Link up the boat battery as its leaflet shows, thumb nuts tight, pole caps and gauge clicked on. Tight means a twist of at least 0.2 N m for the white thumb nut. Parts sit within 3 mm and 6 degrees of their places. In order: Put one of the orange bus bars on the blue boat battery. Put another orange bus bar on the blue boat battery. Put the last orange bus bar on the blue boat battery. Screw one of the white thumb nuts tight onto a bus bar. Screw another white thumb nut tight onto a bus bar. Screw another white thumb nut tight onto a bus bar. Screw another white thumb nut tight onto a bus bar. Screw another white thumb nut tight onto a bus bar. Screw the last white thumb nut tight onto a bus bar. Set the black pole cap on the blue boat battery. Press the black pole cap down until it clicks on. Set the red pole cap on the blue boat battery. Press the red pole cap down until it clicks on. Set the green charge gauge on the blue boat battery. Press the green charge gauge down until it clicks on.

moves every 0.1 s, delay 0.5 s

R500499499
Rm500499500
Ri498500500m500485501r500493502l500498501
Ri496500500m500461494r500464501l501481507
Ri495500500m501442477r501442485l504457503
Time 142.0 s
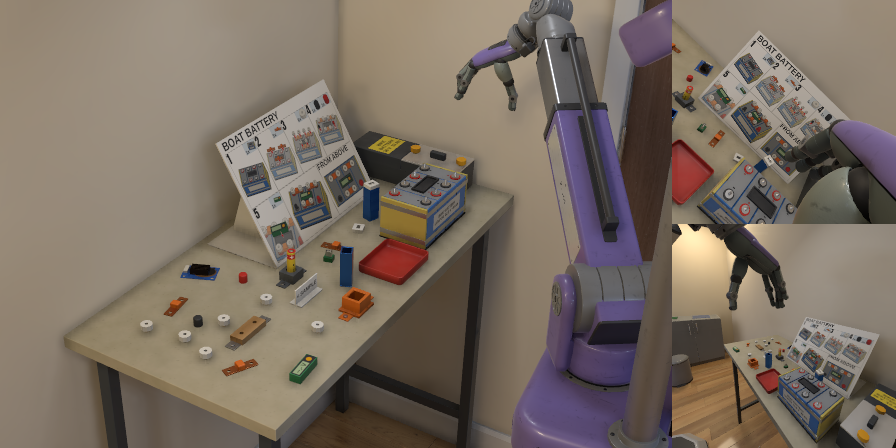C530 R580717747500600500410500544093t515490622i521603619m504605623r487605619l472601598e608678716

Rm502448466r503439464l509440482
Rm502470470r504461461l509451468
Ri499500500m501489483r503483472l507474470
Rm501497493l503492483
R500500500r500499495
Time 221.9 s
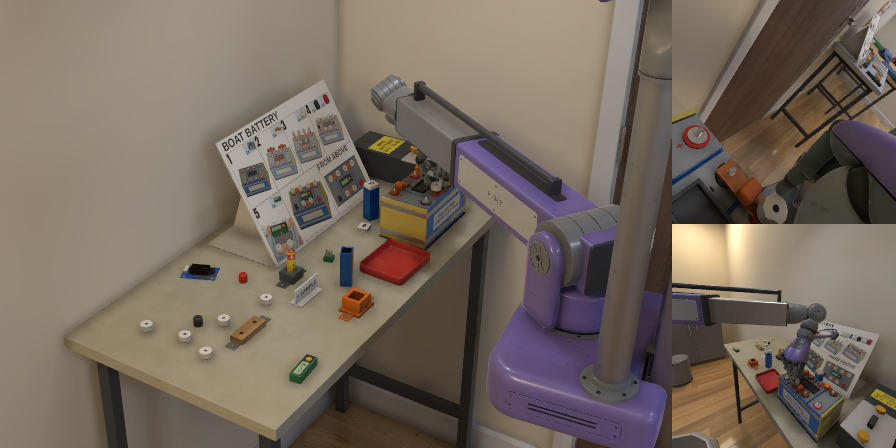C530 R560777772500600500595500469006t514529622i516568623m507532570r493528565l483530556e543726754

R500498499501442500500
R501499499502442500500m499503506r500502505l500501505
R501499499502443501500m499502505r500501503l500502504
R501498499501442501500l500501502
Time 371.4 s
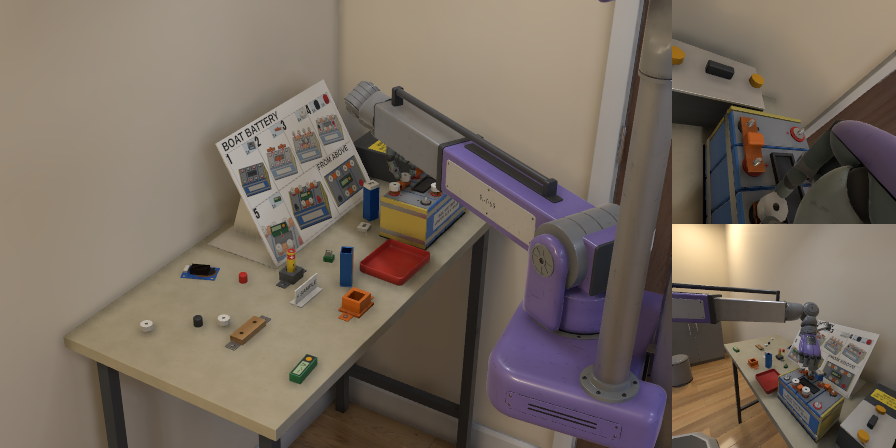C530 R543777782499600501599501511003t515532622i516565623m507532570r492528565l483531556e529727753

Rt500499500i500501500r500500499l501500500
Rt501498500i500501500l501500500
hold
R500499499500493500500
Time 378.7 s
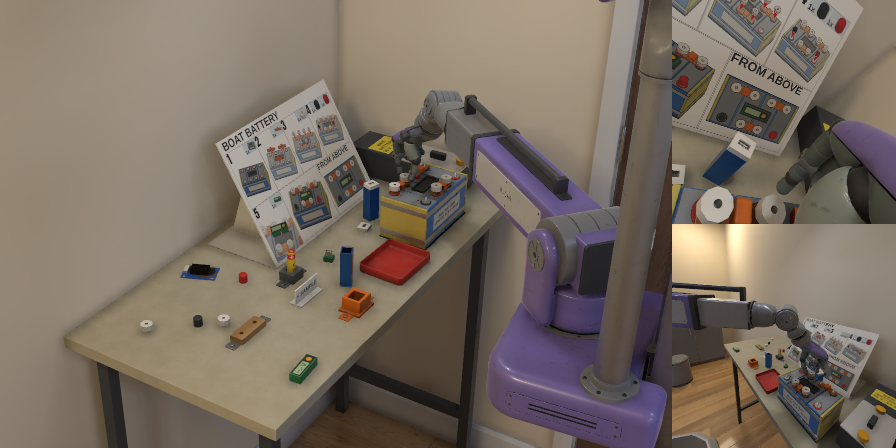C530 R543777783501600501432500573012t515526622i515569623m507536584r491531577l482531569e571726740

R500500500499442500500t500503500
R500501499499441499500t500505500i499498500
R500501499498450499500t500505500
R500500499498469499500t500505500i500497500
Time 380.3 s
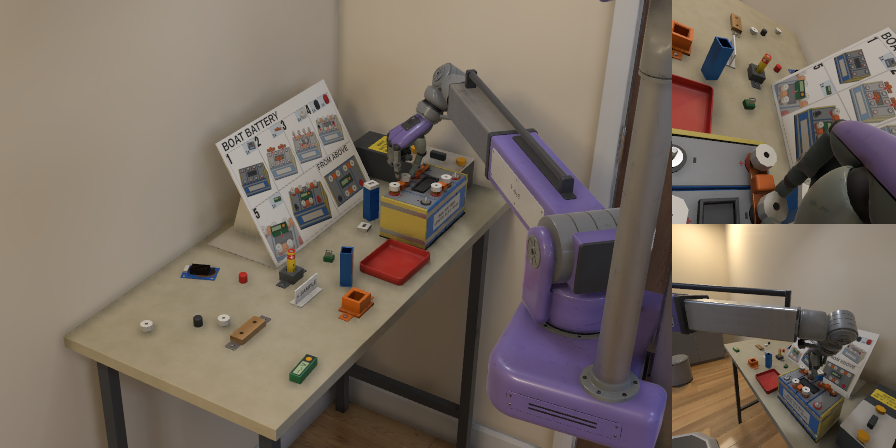C530 R543778783500600499401500485004t514531622i515565623m506534583r492531575l483531566e575727766

R499498499502558500500m500499496r500499496l500500498
R500498500502556500500t504514496m500499496r500499496l500501498
R500498500501556500500
R499498500501558499500m500500497r500500496l500501499
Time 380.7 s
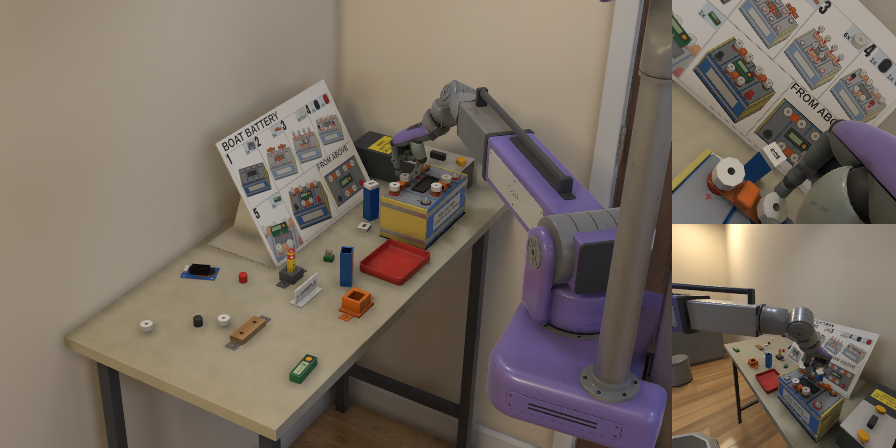C530 R543778783500600499425500566003t514531622i516564622m507533578r492529570l484530561e573727743

R499498499501559499500
R499499499500559499500t512515496m500501498
R497499500500559499500t514512496i500492498m500501498
R495498501500559499500t515508498i500496499
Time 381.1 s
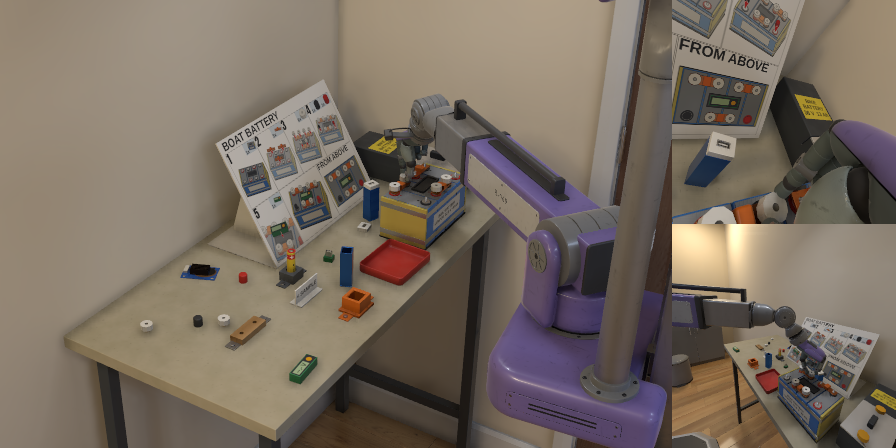C530 R544778783499600500501500600003t513530622i516564623m507532573r492528566l483531557e557727732

R496499502500559500500t509502500i500498500m500500501r499501499l501500501
R497500503500560500500t507501500i500499500m500500503r499501500l501500503
R498500504499553500500t505501500r500501501l500500502
R499498504499531499500t502500500i500499500m500500499r500499500l500500501
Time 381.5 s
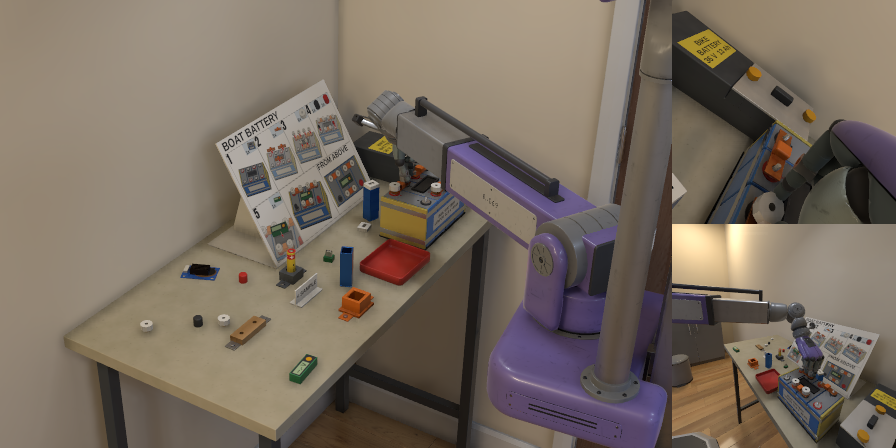C530 R544778782500600500578500563000t506535620i516562622m507532571r492529564l483531557e537727740

Rt501500500i500499500l500500499
R500498502500502500500t501499500i500499500
Ri500499500r500500499
Rt502499500i500499500m500500499
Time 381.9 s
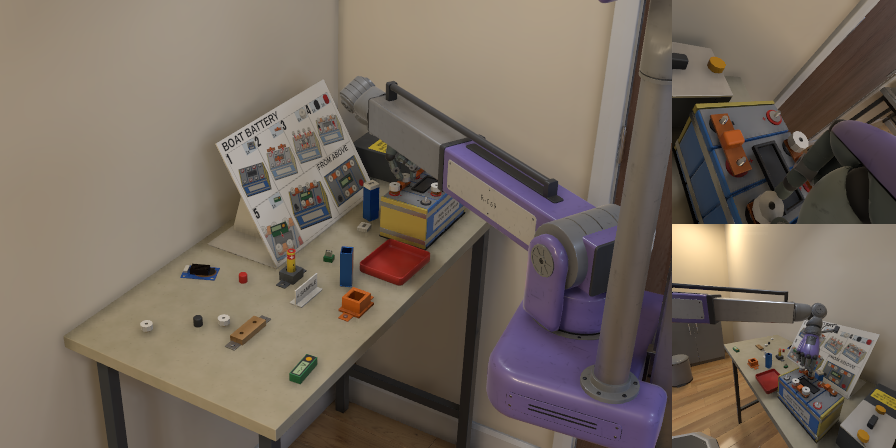C530 R543778782499600501599501484000t508535620i515565623m507533573r492529566l483531558e527727760

Rt502497500i500502500
R501499501500499500500t504493501i500504500m500500504r500500503l500500502
R501498500500482500500t506492501i500504500m500501505r500501506l500500508
R500497500500459499500t505495501i500502500m499502511l500499508
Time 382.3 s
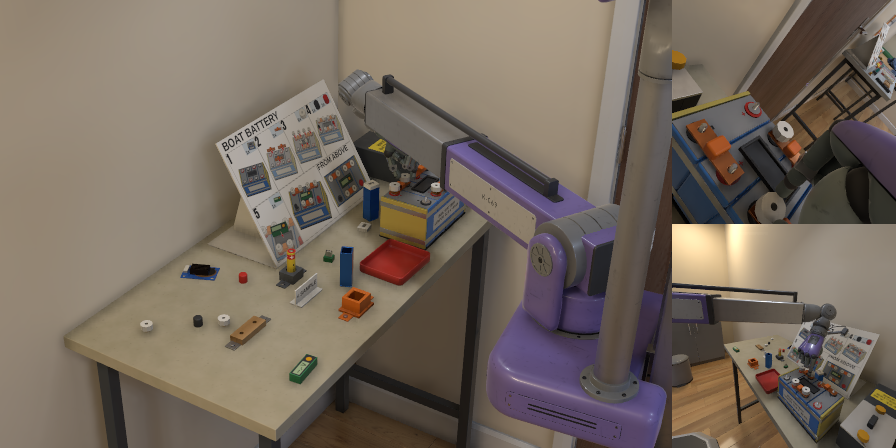C530 R543777782500600500597500474002t507533620i515566623m507533571r492528565l483531557e527727764

R500496499500447499500m500502507r499503506l500500506
R501497498500443500500t502500501m500501504r499502505
R501498498501442500500m500501503r499502504l500501502
R501499499501442500500m500501503r500501503l500501502
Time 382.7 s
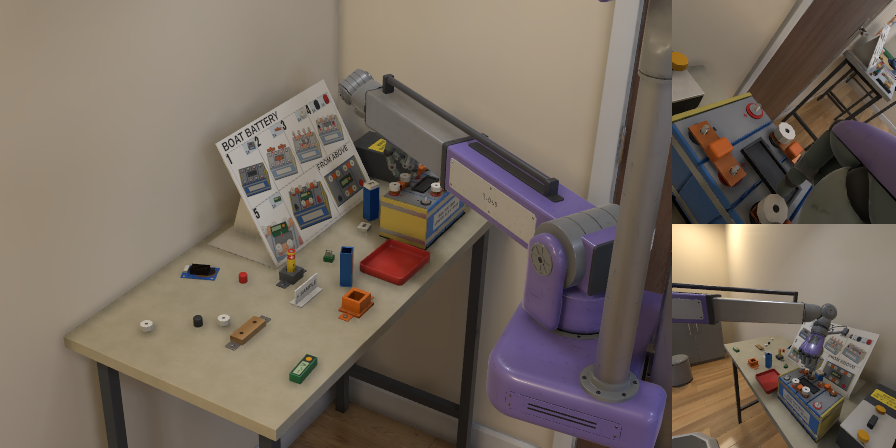C530 R543777783500600500599500485009t511527621i515569623m507533574r492528568l483531559e527727761

R501499499501442500500r500500503l500501505
R501499499502443500500m500501503l500501505
R501498499502443501500
R501498500501444501500m499501503
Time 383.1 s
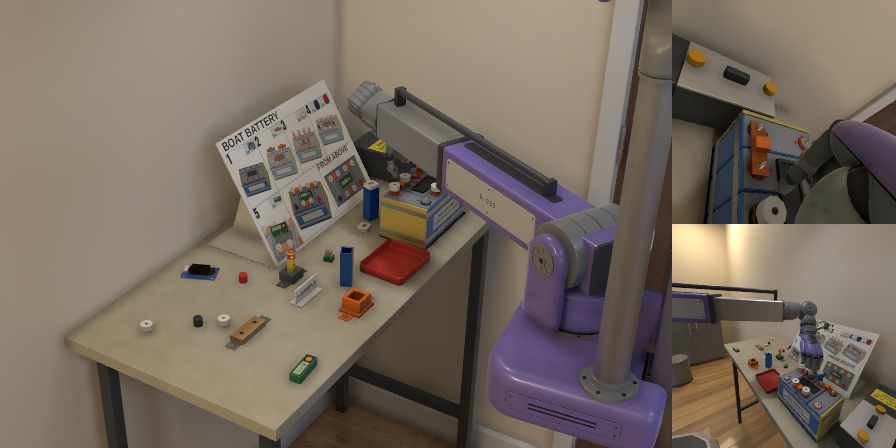C530 R543776783500600500578500562013t514525622i515570623m507535581r491531575l482531565e536726741

R501499500501444501500
R501499500500444501500
R501499500500444501500m500500501
R501499500500443501500
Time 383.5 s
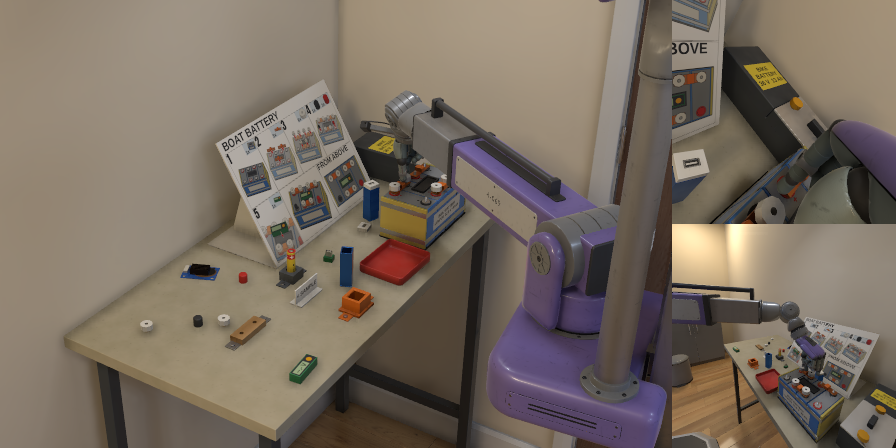C530 R543777783501600500504500600013t515525622i515570623m507536584r491531578l482532570e556726732

R500499499500442501500
R500499500499441501500
R501499500499442501500
R501499500499442500500
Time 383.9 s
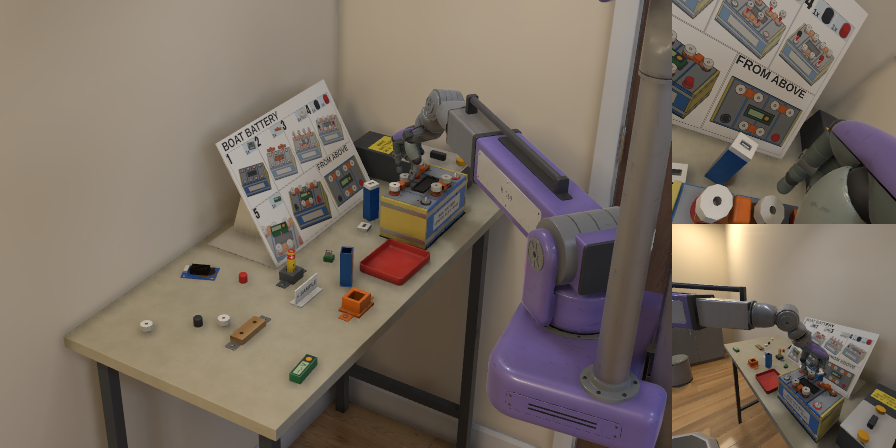C530 R543776783501600501429500570013t515525622i515570623m506536586r491531578l482532570e572726741

R500500499499442500500t500504500i500497500
R499502499499442499500t500506500i500496500
R499502500499453499500i500495500
R500500500498473499500t500505500i500495500
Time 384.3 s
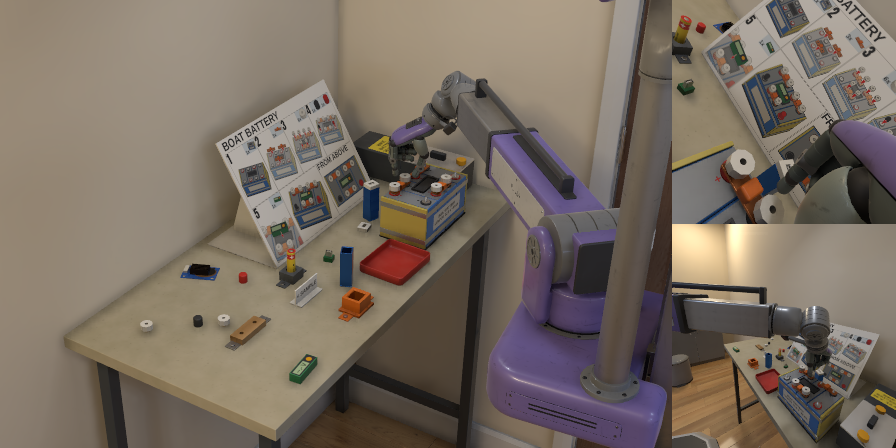C530 R543777783500600501400500492013t515525622i515570623m506536587r491531578l482532570e576726764

R501499499499488500500t500503499i500497500
R501499499500495500500t501508497i501492499m500499497r500499497l501500499
R501499499499510500500t501513495i502486497m500498496r500499496l501499496
R500499499499535500500i502485497m500498496l502499496
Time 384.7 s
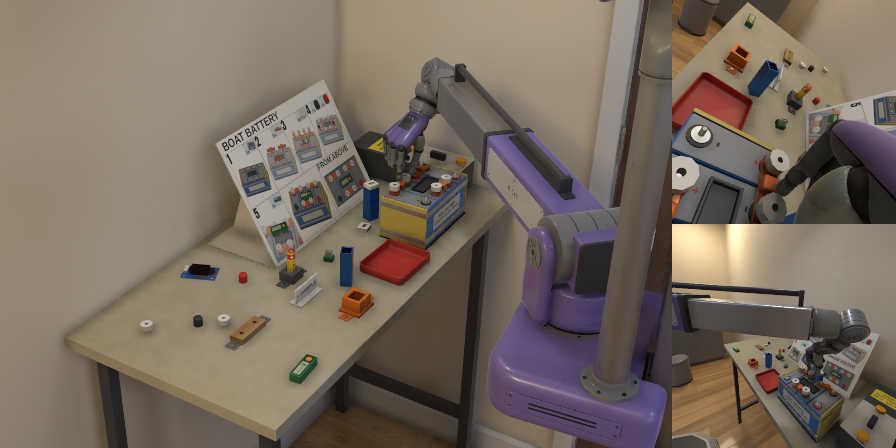C530 R543777783500600501437501423007t515530622i515567623m506536587r491531578l482532570e564727782

R501499499500553500500t502514496i502485497m501498496r500499496l502499496
R501499499500559501500m501498496r500499496l502500496
R501499499500559501500t503514495m500499496r500499496l501499496
R501499499501559501500i502487497m500499496r500499496l501499496
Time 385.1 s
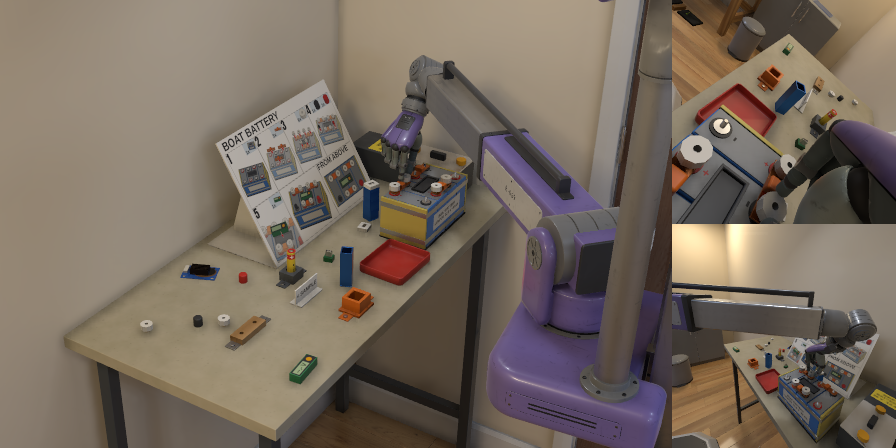C530 R543777783500600500440500420005t515531622i515566623m506535585r491531577l482532569e563727783

R500499499501559500500m500499496r500499496l500499496
R500499499501559501500m500499496r500499496
R500499499502559501500t504515495m500499496r500499496
R499499499502557500500m500499496r500499496l500501499
